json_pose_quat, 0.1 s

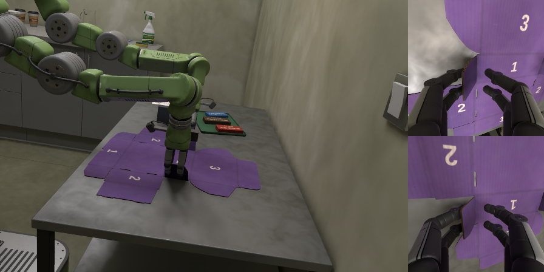R 632 -130 49, 1 29 -96, 1 96 29, 29, tips 18 -23 147, 18 23 146, -18 23 146, -18 -23 147. L 637 137 51, 0 -29 -96, -1 -96 29, 30, tips 18 23 147, 18 -23 146, -18 -23 146, -18 22 147. Base. Camera 693 -1093 496, 1 94 -34, 99 5 15
{"right": {"position": [0.632, -0.130, 0.049], "rotation": [0.002, 0.007, 0.989, 0.146], "gripper": 0.029, "thumb": [0.018, -0.023, 0.147], "index": [0.018, 0.023, 0.146], "middle": [-0.018, 0.023, 0.146], "ring": [-0.018, -0.023, 0.147]}, "left": {"position": [0.637, 0.137, 0.051], "rotation": [0.148, 0.989, -0.006, -0.001], "gripper": 0.030, "thumb": [0.018, 0.023, 0.147], "index": [0.018, -0.023, 0.146], "middle": [-0.018, -0.023, 0.146], "ring": [-0.018, 0.022, 0.147]}, "base": [0.000, 0.000, 0.000]}

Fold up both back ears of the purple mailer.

{"right": {"position": [0.633, -0.095, 0.063], "rotation": [0.001, 0.007, 0.989, 0.147], "index": [0.018, 0.023, 0.147], "middle": [-0.018, 0.023, 0.147], "ring": [-0.018, -0.023, 0.146]}, "left": {"position": [0.636, 0.101, 0.063], "rotation": [0.149, 0.989, -0.006, -0.002], "gripper": 0.029, "ring": [-0.018, 0.023, 0.147]}}
